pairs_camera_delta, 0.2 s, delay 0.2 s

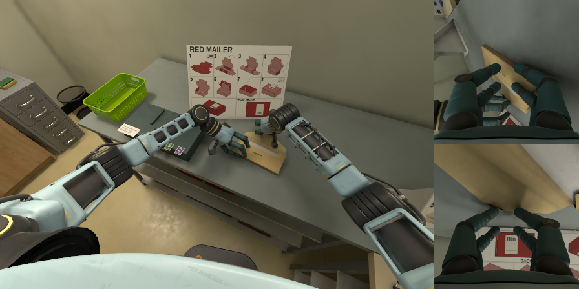R 210 -69 748, 2 7 100, -100 3 2, 24, tips 19 -20 131, 19 20 131, -19 20 131, -19 -20 131. L 99 24 670, 76 55 36, -52 18 83, 20, tips 19 19 130, 19 -17 130, -19 -17 130, -19 17 130. Base. Head 10 54. Camera 1395, 0 -58 -81

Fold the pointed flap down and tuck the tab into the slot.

R: position x=+3 y=+2 z=+3 rotation rx=-1.0 ry=-2.6 rz=+7.6 grip=+1 thumb thumb_x=+0 thumb_y=+1 thumb_z=+0 index index_x=+0 index_y=+2 index_z=+1 middle middle_x=+0 middle_y=+1 middle_z=+0 ring ring_x=+0 ring_y=+0 ring_z=-1 | L: position x=+1 y=+1 z=+1 rotation rx=-0.2 ry=+0.0 rz=+0.0 grip=+1 thumb thumb_x=+0 thumb_y=+2 thumb_z=+1 index index_x=+0 index_y=-3 index_z=+1 middle middle_x=+0 middle_y=-3 middle_z=+1 ring ring_x=+0 ring_y=+5 ring_z=+2 | base forward=+0 left=+0 turn_left=+0.0
